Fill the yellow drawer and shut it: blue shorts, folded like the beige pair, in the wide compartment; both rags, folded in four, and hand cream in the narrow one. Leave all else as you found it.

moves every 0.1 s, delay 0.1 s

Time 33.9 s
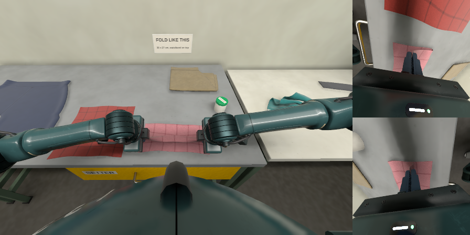C548 R529618326500591542501542409003e602551301 L468616329500591542500458591002e394573289 E500548

R499509494 L500509496
R499508494500500500529 L500508496500500500530
R500505496 L500505498
hold
hold
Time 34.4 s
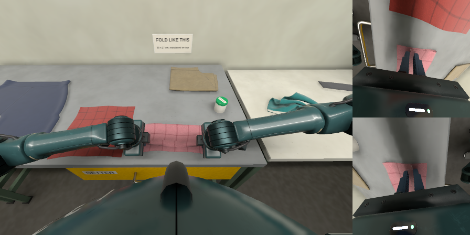C548 R529621324500591542501542409018e602554301 L468619327500591542500458591015e394575288 E500548

hold
hold
hold
hold
hold
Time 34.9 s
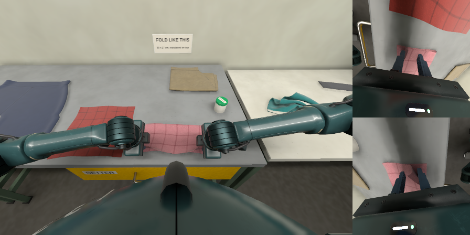C548 R529621324500591542501542409032e602554301 L468619327500591542500458591032e394575288 E500548

hold
R500498496 L500498496
R500495492 L500495492
R500493490 L500493489
R502492491500500500512 L499492490499500500512
R514485493495500500500 L497488492497503501500
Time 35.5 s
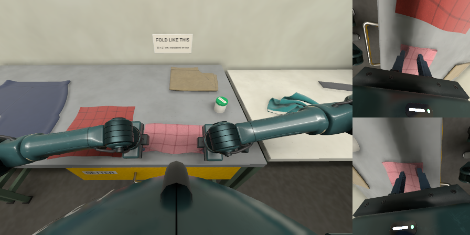C548 R529619321500591542501542409033e602553301 L468617324500591542500458591032e394575287 E500548

R528477494490500500500e529475481 L495483493494506502500
R535473495488500500500 L494479493493507503500
R535473495488500500500 L494479493492507503500
R535473495488500500500 L493480494492508503500
R533474495489500500500 L493482495493507502500
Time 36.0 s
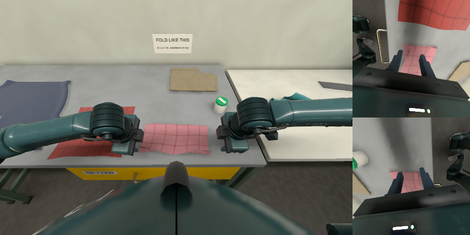C548 R544607318500597526501526403044e616543291 L465608320500595531511469594044e392569289 E500548

R520484497493500500500 L496489496495504501500
R508494499 L499496499
hold
hold
R507499500499500499500 L510501503499507502496
